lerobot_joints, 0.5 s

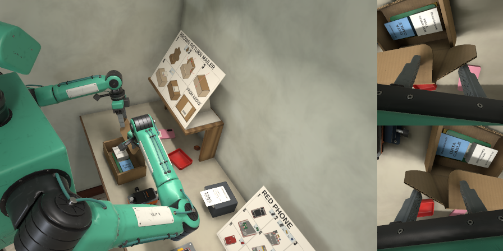R joints 51 7 -73 96 47 -89 61, 505 117 188, 13 22 -97, -29 94 17, 64. L joints 22 44 -22 104 62 -96 -8, 542 325 187, 5 -26 -96, 59 78 -18, 64. Torso joints 808. Camera 46 -576 1106, 54 52 -67, 77 -63 13
{"right_j1.pos": 51.1, "right_j2.pos": 7.5, "right_j3.pos": -72.6, "right_j4.pos": 96.0, "right_j5.pos": 47.0, "right_j6.pos": -88.6, "right_j7.pos": 61.4, "right_grip.pos": 58, "left_j1.pos": 22.4, "left_j2.pos": 44.2, "left_j3.pos": -22.2, "left_j4.pos": 103.7, "left_j5.pos": 62.2, "left_j6.pos": -95.6, "left_j7.pos": -7.5, "left_grip.pos": 58, "t1.pos": 807.6}

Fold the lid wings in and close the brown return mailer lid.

{"right_j1.pos": 50.5, "right_j2.pos": 3.0, "right_j3.pos": -73.3, "right_j4.pos": 93.8, "right_j5.pos": 45.4, "right_j6.pos": -93.5, "right_j7.pos": 69.8, "right_grip.pos": 29, "left_j1.pos": 20.2, "left_j2.pos": 44.0, "left_j3.pos": -23.4, "left_j4.pos": 109.3, "left_j5.pos": 57.3, "left_j6.pos": -97.7, "left_j7.pos": 4.2, "left_grip.pos": 29, "t1.pos": 807.3}
